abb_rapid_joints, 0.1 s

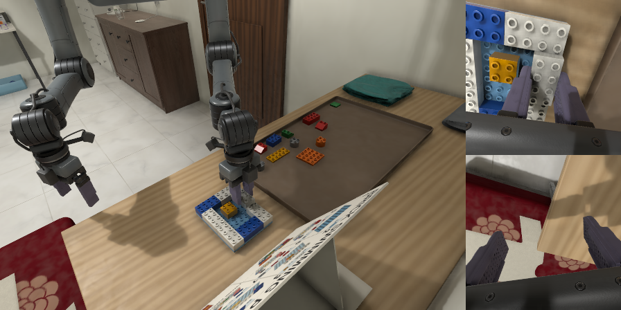R joints 9 -2 -6 87 -10 -97 46, 483 -180 78, 0 0 -100, 50 87 -1, 94. L joints 15 -1 -2 73 16 -89 21, 519 246 39, 0 0 -100, -56 83 0, 30. Torso joints 522. Base. Camera 1018 210 560, -79 3 -61, 10 99 -7
T_ROB_R: MoveAbsJ [9.4,-2.1,-5.8,87.1,-10.4,-97.1,46.4], vmax, fine, tool0;
T_ROB_R: g_MoveTo 94.0;
T_ROB_L: MoveAbsJ [15.5,-0.9,-2.3,73.4,16.1,-88.6,20.6], vmax, fine, tool0;
T_ROB_L: g_MoveTo 30.3;
Set_torso [521.7];
Set_base [0.0,0.0,0.0];

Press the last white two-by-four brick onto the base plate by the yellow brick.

T_ROB_L: MoveAbsJ [15.6,-1.0,-2.1,72.4,15.9,-87.7,20.5], vmax, fine, tool0;
T_ROB_L: g_MoveTo 20.4;
Set_base [0.1,0.0,0.0];
